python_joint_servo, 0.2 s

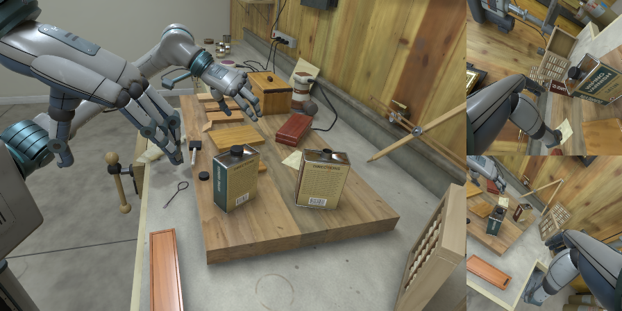R joints 151 23 71 74 -25 -93 51, 499 0 395, 0 0 -100, 88 47 0, 93, tips 15 -10 122, 21 103 119, 4 105 123, -13 105 119, -28 101 98. L joints 144 83 69 104 66 77 143, 553 394 273, 41 28 -87, -83 50 -24, 84, tips 15 2 122, 23 -96 121, 6 -97 123, -9 -32 78, -18 -32 70. Torso joints 771. Camera 676 -215 557, -19 81 -55, 97 24 2
right.servo_j([2.629, 0.395, 1.243, 1.298, -0.439, -1.619, 0.888])
right.gripper.move(0.093)
right.move_thumb(0.015, -0.010, 0.122)
right.move_index(0.021, 0.103, 0.119)
right.move_middle(0.004, 0.105, 0.123)
right.move_ring(-0.013, 0.105, 0.119)
right.move_little(-0.028, 0.101, 0.098)
left.servo_j([2.507, 1.455, 1.206, 1.812, 1.157, 1.349, 2.503])
left.gripper.move(0.084)
left.move_thumb(0.015, 0.002, 0.122)
left.move_index(0.023, -0.096, 0.121)
left.move_middle(0.006, -0.097, 0.123)
left.move_ring(-0.009, -0.032, 0.078)
left.move_little(-0.018, -0.032, 0.070)
torso.move(0.771)

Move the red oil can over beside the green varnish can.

left.servo_j([2.460, 1.427, 1.191, 1.764, 1.276, 1.211, 2.365])
left.move_index(0.023, -0.096, 0.122)
left.move_little(-0.018, -0.032, 0.071)
